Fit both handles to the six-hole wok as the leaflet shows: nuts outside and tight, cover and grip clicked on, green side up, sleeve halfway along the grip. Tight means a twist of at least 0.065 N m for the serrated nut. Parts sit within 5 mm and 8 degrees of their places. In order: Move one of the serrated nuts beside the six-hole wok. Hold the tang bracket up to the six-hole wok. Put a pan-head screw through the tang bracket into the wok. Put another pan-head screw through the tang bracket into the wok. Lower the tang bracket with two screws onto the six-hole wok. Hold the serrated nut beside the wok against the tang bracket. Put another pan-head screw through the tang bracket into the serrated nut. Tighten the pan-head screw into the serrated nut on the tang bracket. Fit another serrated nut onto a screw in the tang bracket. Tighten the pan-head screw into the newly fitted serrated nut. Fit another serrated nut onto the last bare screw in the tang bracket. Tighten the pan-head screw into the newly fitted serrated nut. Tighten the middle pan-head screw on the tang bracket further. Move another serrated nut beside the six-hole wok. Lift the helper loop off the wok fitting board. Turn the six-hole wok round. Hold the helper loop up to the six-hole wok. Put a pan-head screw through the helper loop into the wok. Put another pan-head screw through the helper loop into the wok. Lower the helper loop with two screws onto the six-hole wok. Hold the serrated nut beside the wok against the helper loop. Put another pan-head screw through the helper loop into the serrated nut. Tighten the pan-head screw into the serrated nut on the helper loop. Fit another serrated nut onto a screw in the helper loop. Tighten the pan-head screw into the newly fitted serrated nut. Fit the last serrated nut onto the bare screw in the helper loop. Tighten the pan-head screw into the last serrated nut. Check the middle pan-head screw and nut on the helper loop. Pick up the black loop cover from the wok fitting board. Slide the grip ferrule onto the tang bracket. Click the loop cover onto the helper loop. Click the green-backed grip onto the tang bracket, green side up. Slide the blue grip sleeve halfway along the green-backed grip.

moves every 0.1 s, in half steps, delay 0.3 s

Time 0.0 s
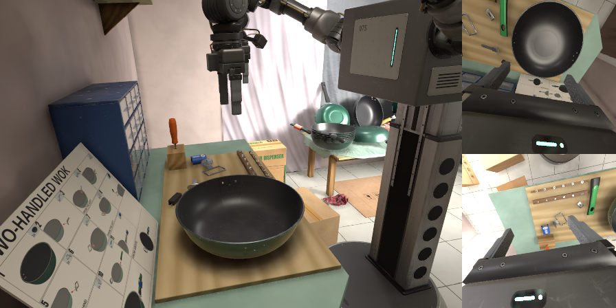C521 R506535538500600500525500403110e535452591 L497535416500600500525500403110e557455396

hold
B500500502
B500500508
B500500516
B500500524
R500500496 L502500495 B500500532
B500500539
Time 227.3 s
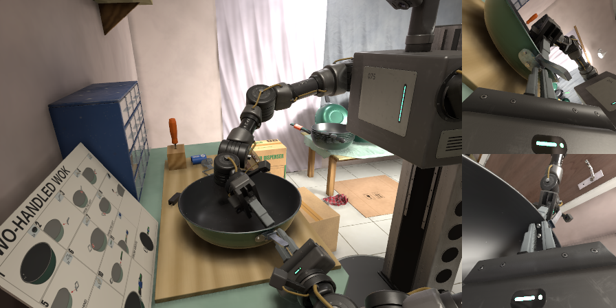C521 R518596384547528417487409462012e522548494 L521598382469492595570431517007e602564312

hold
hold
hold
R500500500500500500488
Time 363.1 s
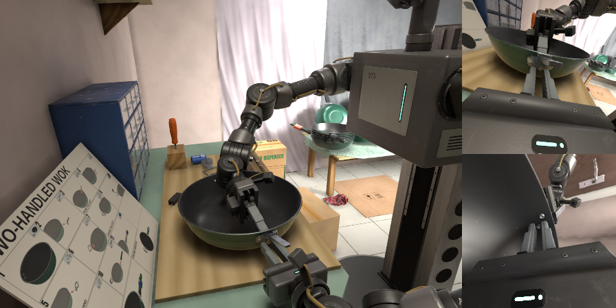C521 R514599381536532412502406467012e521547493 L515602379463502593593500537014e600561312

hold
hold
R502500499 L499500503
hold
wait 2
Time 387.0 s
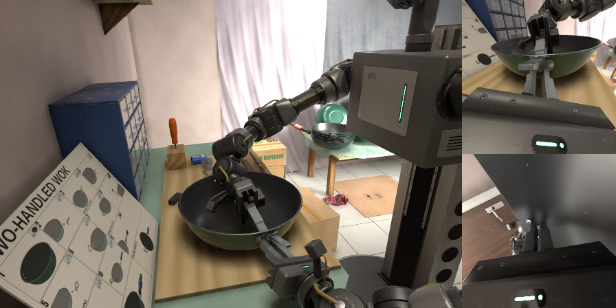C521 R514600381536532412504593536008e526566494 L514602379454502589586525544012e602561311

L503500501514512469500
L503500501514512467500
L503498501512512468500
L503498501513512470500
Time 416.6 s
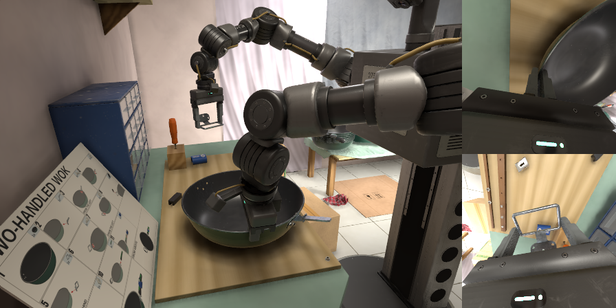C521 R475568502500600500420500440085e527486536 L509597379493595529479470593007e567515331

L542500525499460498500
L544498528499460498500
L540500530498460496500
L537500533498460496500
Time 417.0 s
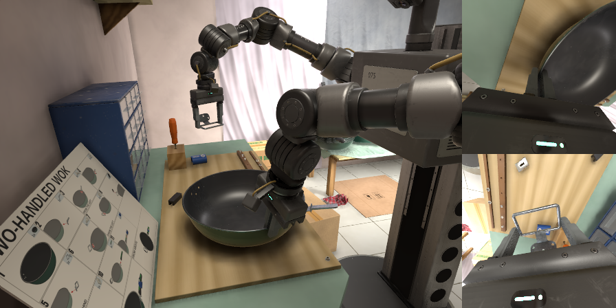C521 R475568502500600500420500440085e527486536 L518597382485595526454470584007e573516325

L534500535501460497500
L533500538501458497500
L529500539500458496500
L529500544498458496500
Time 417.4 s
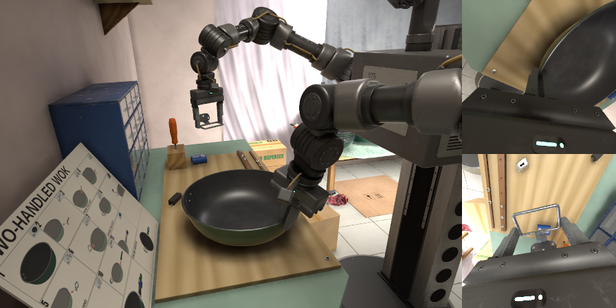C521 R476568502500600500420500440085e527486536 L526597389478595521433470568007e574516325

L525500546498460496500e450472558
L524500546501460497500e451470565
L519500546501460497500
L516500548501458497500e448462588
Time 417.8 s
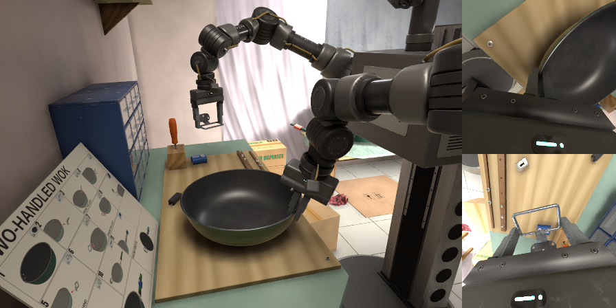C521 R475568502500600500420500440085e527486536 L533597397473595514417469546007e567514331

L512500550500458496500e453452599
L509500549500458496500e459458598
L507500549501460497500e465472596
L503498549501460497500e472468597
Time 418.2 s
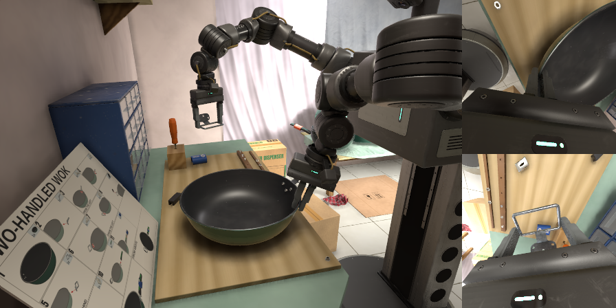C521 R475568502500600500420500440085e527486536 L537597406470595506407469522007e557507347

L499500549501458497500e480462600
L497500550501458497500e485470597
L492500550502458499500
L490500549502460499500
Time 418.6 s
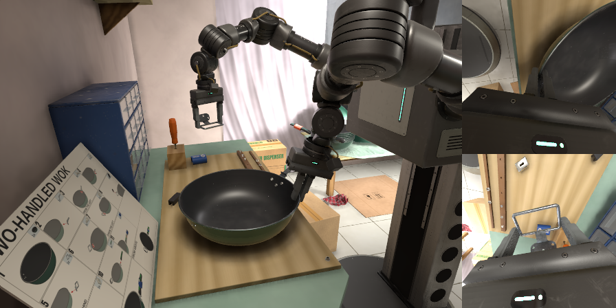C521 R475568502500600500420500440085e527486536 L538597417470595498405470495007e550500367

L486498546502460499500
L484498547502460499500
L480500547504460498500e498500558
L476500544502460499500e505488564
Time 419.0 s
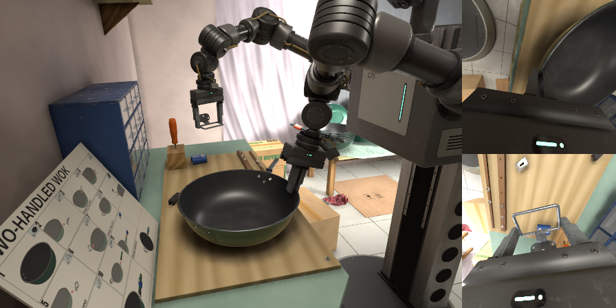C521 R475568502500600500420500440085e527486536 L536597427472595489410470469007e547495386

L473498541502460499500e505490559
L470498540503460501500e502504552
L467500537503460501500e498514543
L466500536503460501500
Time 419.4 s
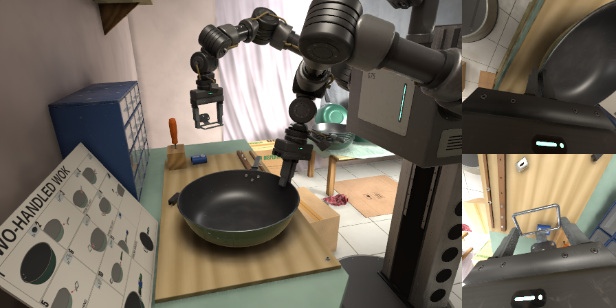C521 R475568502500600500420500440085e527486536 L532597436476595482422470445007e547495400

L463500535503460501500
L461500531503460501500
L458500528504460500500
L458500524504460500500
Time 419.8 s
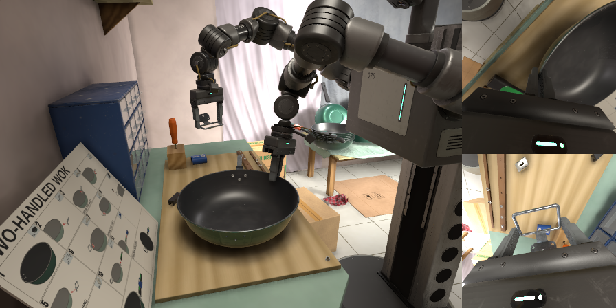C521 R475568502500600500420500440085e527486536 L526597444482595476440470426007e547497411

L465500519503468501500
L473498513503476501500
L485498507503486501500
hold
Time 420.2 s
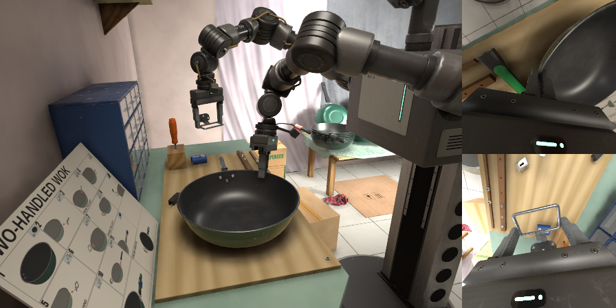C521 R475568502500600500420500440085e527486536 L518597450489595472463470412007e547502420

hold
hold
L502500499503498501519
hold
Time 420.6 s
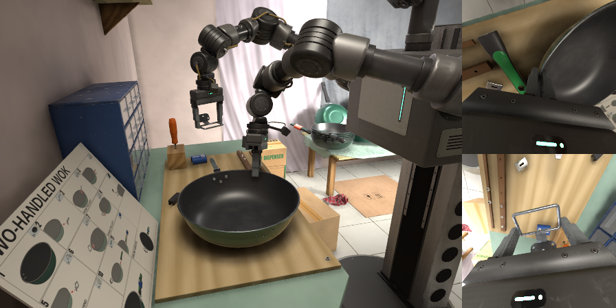C521 R475568502500600500420500440085e527486536 L514597452492595471473470409007e548505424

hold
hold
L500482500
L500454500
L501428493507506501540e513440472
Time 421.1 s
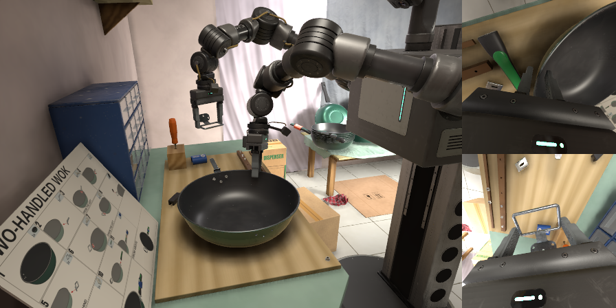C521 R475568502500600500420500440085e527486536 L514597452492595471473470408026e548505424

L504418480517514503540e515420427
R508500474495502498500 L506424464525520506540e512422384
R523504430489504494500 L509438454529524506540
R535508394483506492500 L513452441529524506540
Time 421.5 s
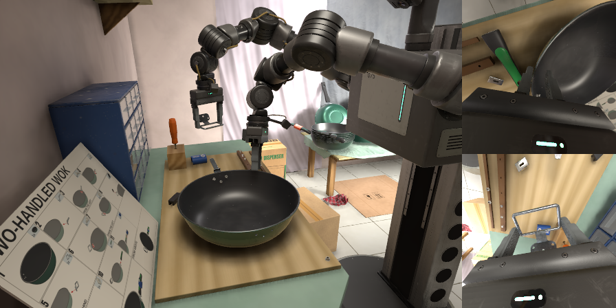C521 R475568502500600500420500440085e527486536 L514589452491596473472472408028e549499421

R540508382481508491500 L517464428528524507532
R540506382480508490500 L520474416528524509500
R541506384478508490500 L521482411527524512500
R540506382478508490500 L522488408527522512500
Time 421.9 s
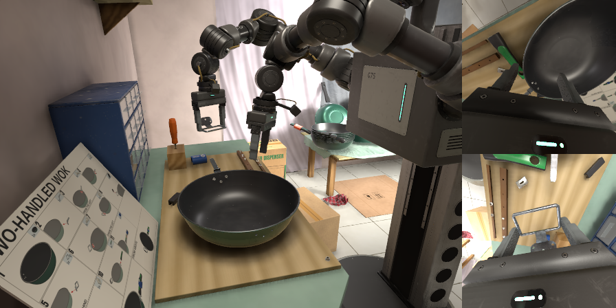C521 R479569490503600493419498442085e526488533 L516576443484599493459487410086e551486395

R540508382480508490500 L522488410527522512500
R539508385480506490500 L521488413526524512500
R540506382480506490500 L521488413525524515500
R539504385480508490500 L521488413525522517500
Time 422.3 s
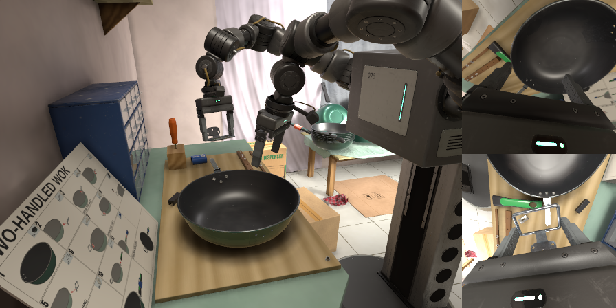C521 R487571466508597479415496447085e523493528 L519572425477596516445501417104e558487360

R540506387479508488500 L521486413525520517500
R539506385479508488500 L522486410525520517500
R537506386480506490500 L521486413525520517500
R538506388482506489500 L521486413524520520500e617558428
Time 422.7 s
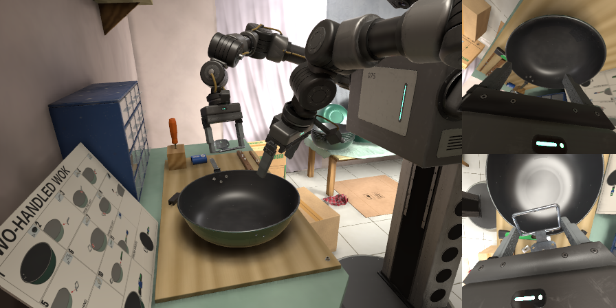C521 R494572442514593466412495452085e520500519 L523569408472589537431508428104e575497330

R539506385481506487500 L522484408525520521500e616554442
R539504385481508487500 L515484414525520521500
R539504385479508488500 L505488425525518521500
R533504401482506491500 L485496449524518524500
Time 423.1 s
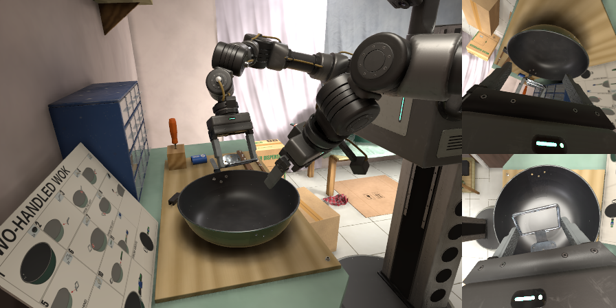C521 R501573422519587454410496456085e519508508 L527567392469578554422511439104e598511311

R525504425488504492500 L465500477524516524500
R514502454491502495500 L448506502523514522500
R507500481 L438510522521512521500
R499498498 L445512530514508516500
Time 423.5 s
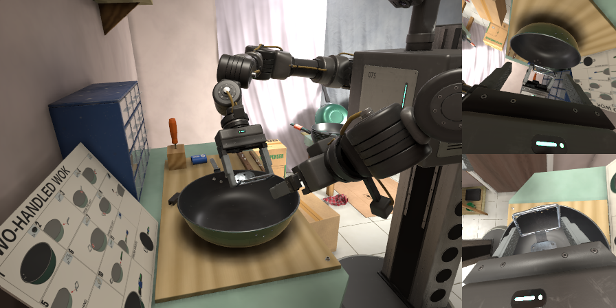C521 R510574396524577441408499462085e520516495 L529564374467560573412507453104e614520304

L466510527506504508500
L488506517
hold
hold
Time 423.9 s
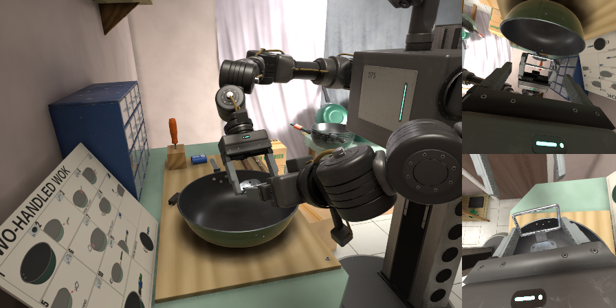C521 R511575390525574438407500462085e521518491 L517566377467544583407501463104e606525305

hold
hold
L493506514
L488512527
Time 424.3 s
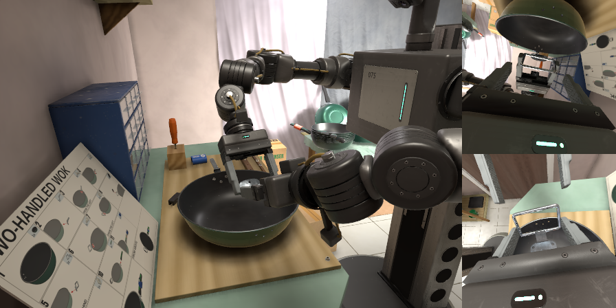C521 R511575390525574438407500462085e521518491 L516567379466543584407500463104e604526306

L486516537
L486516535501498502500e476502511
L488514527
L493508519
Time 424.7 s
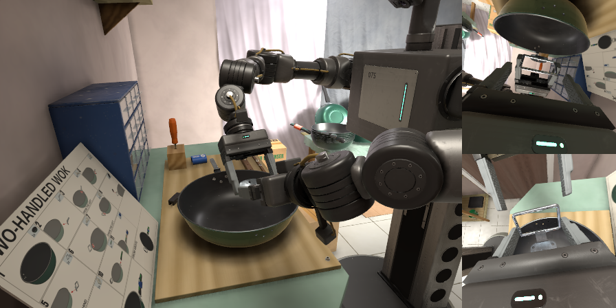C521 R511575390525574438407500462085e521518491 L514568382466543584407500463104e602527307

L498504510
hold
hold
L500500500500500500460
